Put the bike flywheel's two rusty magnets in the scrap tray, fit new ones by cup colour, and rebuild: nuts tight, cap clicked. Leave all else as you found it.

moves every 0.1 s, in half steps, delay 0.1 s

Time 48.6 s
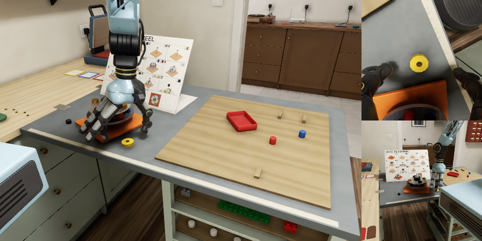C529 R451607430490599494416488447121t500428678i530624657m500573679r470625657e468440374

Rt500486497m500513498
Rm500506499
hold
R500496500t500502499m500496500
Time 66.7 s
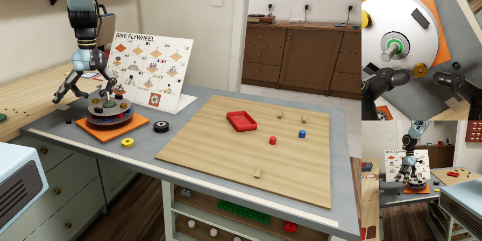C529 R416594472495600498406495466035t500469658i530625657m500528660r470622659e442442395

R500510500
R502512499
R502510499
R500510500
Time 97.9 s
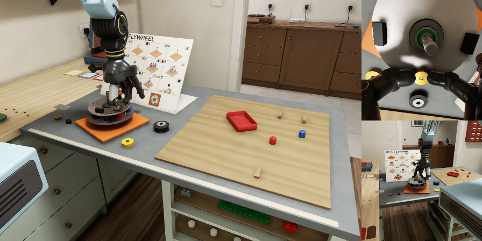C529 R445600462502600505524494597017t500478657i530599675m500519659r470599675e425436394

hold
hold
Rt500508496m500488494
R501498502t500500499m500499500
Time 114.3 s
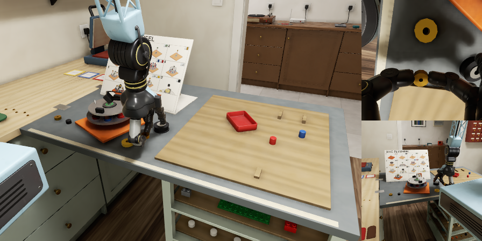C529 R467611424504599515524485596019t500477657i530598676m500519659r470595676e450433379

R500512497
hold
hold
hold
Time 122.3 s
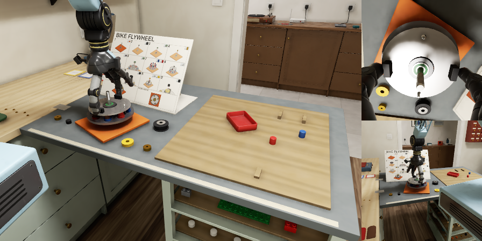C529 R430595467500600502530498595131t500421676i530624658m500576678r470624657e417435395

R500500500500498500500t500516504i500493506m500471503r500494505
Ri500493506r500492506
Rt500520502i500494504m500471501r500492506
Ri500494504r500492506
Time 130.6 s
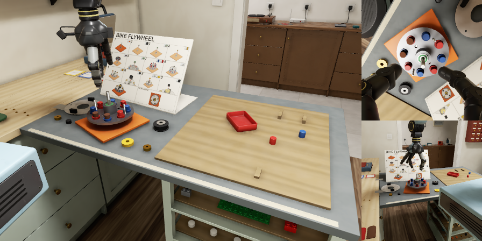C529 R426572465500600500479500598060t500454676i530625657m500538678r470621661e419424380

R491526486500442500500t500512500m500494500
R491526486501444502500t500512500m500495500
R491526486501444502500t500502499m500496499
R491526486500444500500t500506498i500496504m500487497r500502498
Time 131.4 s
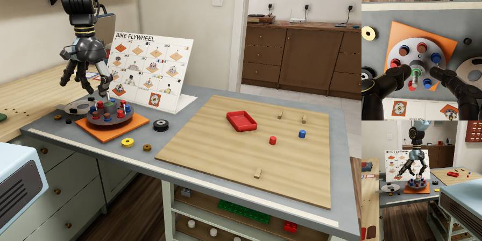C529 R422583459499600500411499546030t500470675i530623658m500524677r470620661e428427382

R493526488500442500500t500501501i500502498m500504501
R493526488500444500500
R493524488500448500500
R493520488500456500500i500503497
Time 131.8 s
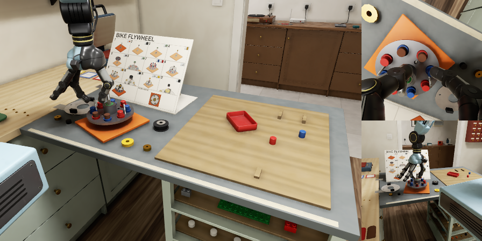C529 R420589457499600500400499505030t500472676i530623659m500525678r470624657e434430384

R496510493500474500500
R499504498
hold
R500500500
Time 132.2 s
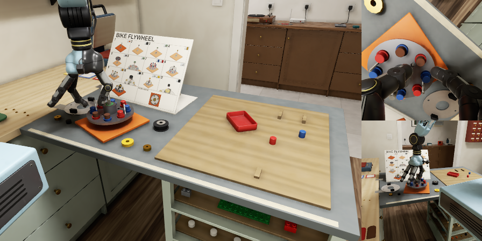C529 R420591456499600500401499488030t500472676i530622659m500526678r470624657e436431385

R500500500
R502512496501500502500
R503524495
R503532497
R502532499
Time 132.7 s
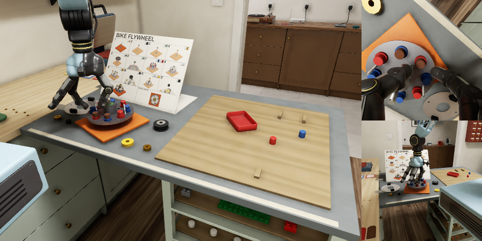C529 R420594455498600500401498488030t500472676i530622659m500526678r470624657e437432386

R500530500500498500500
R499524498
R500512500
hold
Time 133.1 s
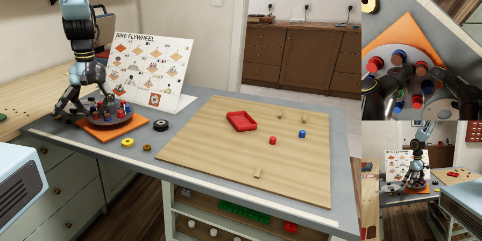C529 R420600455498600500401498488030t500472676i530622659m500526678r470624657e437436390

hold
hold
Rt500502500i500502498m500499500
Rt500506500m500495500
Rt500509500m500492500
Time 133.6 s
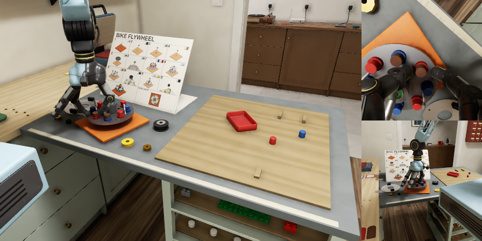C529 R420601455498600500401498488029t500473676i530622660m500525678r470624657e437436391

Rt500505500i500503497m500490500
R500500500500498500500t500505500m500496500
Rt500501500m500499500
Rt500507498i500502498m500493497r500498502
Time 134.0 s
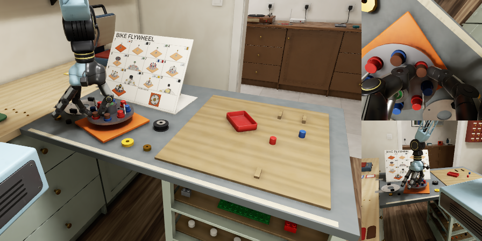C529 R420601455498600500401498487017t500478676i530621660m500519678r470624657e437436391

Rt500511495i500498501m500484493r500494505
Rt500515494i500495504m500479491r500493506
Ri500493505r500492506
R500498500i500495504m500479491r500492506
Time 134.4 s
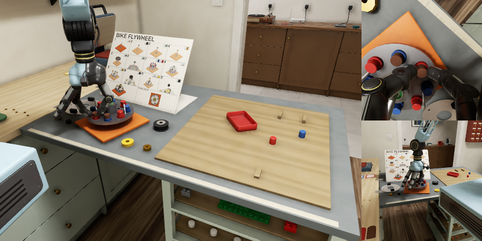C529 R420601455498600500401498487014t500481675i530614666m500518677r470619662e437436391

R500484500i500497502r500492506
R502466499i500499500r500492505
R502440499r500492505
R507420499500502500500i500501499r500492505
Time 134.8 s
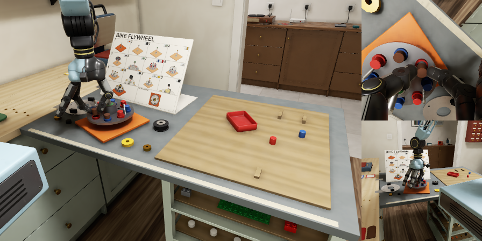C529 R420596455498600500401499487014t500481675i530606672m500518677r470609669e437434388

R541416499500514500500r500492505
R578426500500528500500r500492504
R611456501498538501500
R625482503498542501500
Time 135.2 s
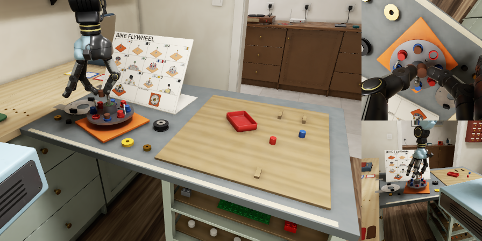C529 R432579455499600501400499501014t500481675i530603673m500518677r470600674e439426376

R630498503498544501500r500496502
R633500503499544498500
R632502502499544498500
R629504502500544500500
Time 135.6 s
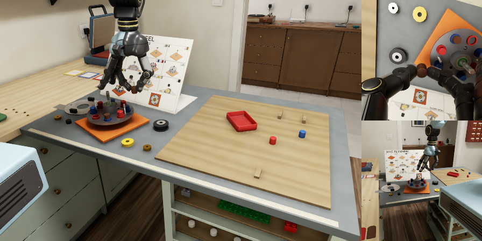C529 R460578455498600500406498533014t500481675i530603673m500518677r470595676e447427373

R629508502502544499500
R628516500500544497500
R626526501499544498500
R625536503500542500500
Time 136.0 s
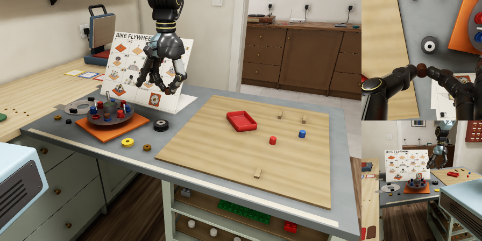C529 R488581455499600501422498562014t500481675i530603673m500518677r470595677e457433374

R625540503502542499500
R623542501500542497500
R619544502500540497500
R622546502502540499500
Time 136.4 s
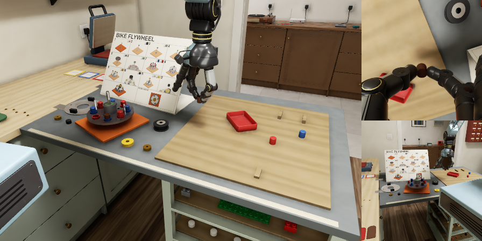C529 R515589456499600501445499584014t500481675i530603673m500518677r470595677e469444379

R622544502502542499500
R616542502500540497500
R598536502500534497500
R574526501502524499500
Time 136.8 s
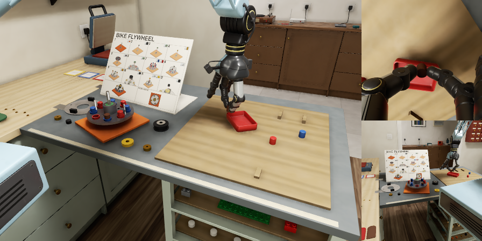C529 R540599456499600501473499596014t500481675i530603673m500518677r470595677e480459384

R540514501502512499500
hold
hold
R498498501500500497500
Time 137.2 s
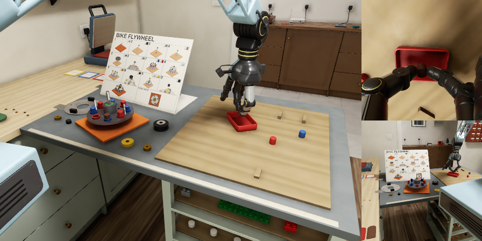C529 R548602456499600501481499598014t500481675i530603673m500518677r470595677e485466385

hold
hold
R490508501
R484516500500498500500
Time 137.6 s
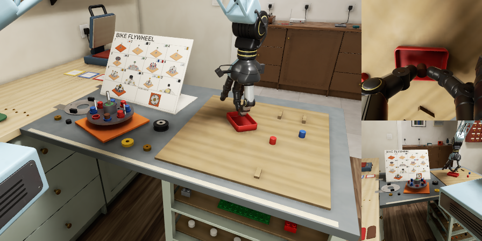C529 R548602456500600501481499598014t500481675i530603673m500518677r470595677e484465385

R487526500
R496530501
R500528500
R500520500
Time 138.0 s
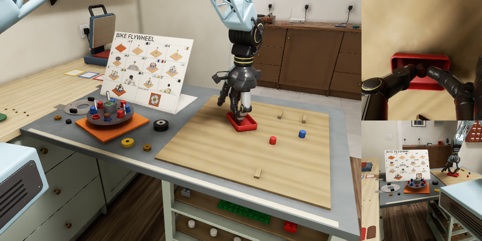C529 R546608456500600501480499598014t500481675i530603673m500518677r470595677e485467387

R500512500
hold
R500500500
hold
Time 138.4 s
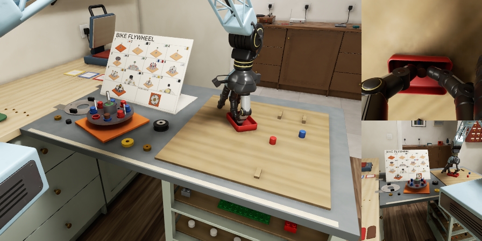C529 R546610456500600501480499598014t500481675i530603673m500518677r470595677e485469387

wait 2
Rt500507498i500503499m500489496
Rt500500499i500501500m500499500
Rt500499500m500501500
R500500500501498502500
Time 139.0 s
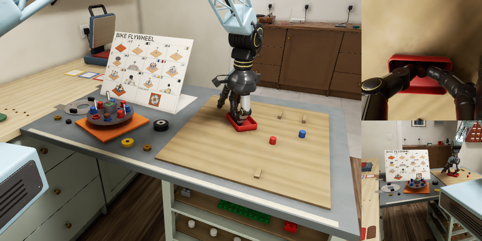C529 R546610456500600501480499598015t500480676i530604673m500519678r470595677e485469387

Rt500499500m500500499
R500500500500500500500t500498500i500502499m500501500r500502499
Rt500494500i500505497m500505500r500505497
Rt500493500i500509494m500506500r500517491
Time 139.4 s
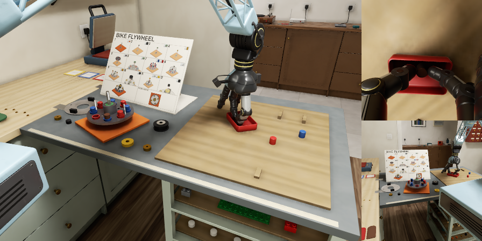C529 R546610456499600502480498598019t500478676i530603674m500520678r470595677e486469387

Rt500495500i500515489m500504500r500520488
R500494500t500498500i500511492r500516490
R499486498t500499500i500507494m500501500r500512491
R499476498i500510491r500510492
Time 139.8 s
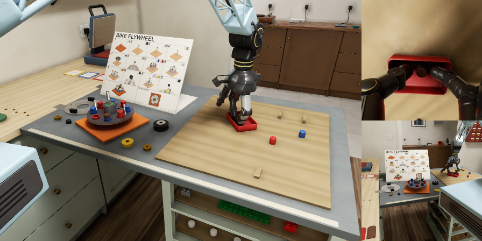C529 R546610457500600501480498598029t500473676i530614666m500525678r470613666e486469387

R500466500i500509492r500508493
R486456499500508500500i500511490
R456444497500528500500i500509492
R421444496500548500500i500505496
